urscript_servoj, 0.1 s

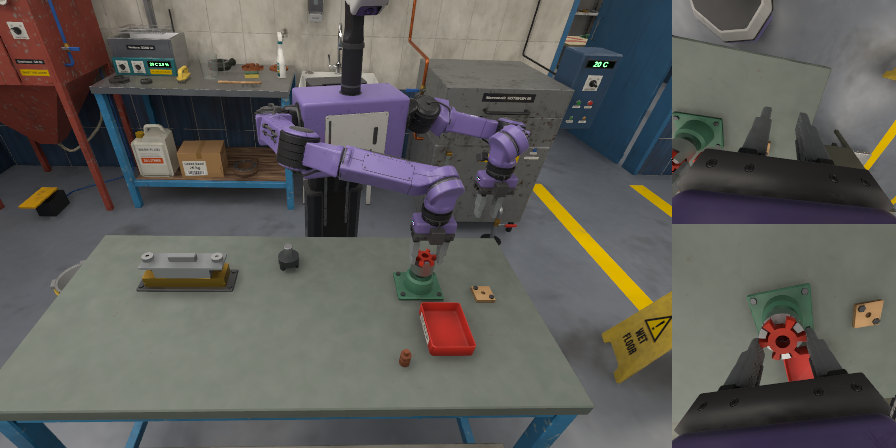R joints 102 1 76 67 -43 -99 108, 531 62 117, 0 0 -100, 25 97 0, 57. L joints 59 70 132 121 38 134 162, 425 300 147, 0 0 -100, 25 97 0, 34. Torso joints 754. Base. Camera 1123 -362 722, -77 24 -59, 27 96 3
servoj([1.7737, 0.0193, 1.3304, 1.1647, -0.7591, -1.7257, 1.8801]) # right
rq_move(100) # right
servoj([1.0267, 1.2297, 2.3061, 2.1103, 0.6585, 2.3403, 2.8280]) # left
rq_move(161) # left
set_torso([0.754])
set_base([0.000, 0.000, 0.0000])

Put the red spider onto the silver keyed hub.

servoj([1.7673, 0.0187, 1.3244, 1.1655, -0.7676, -1.7135, 1.8756]) # right
rq_move(111) # right
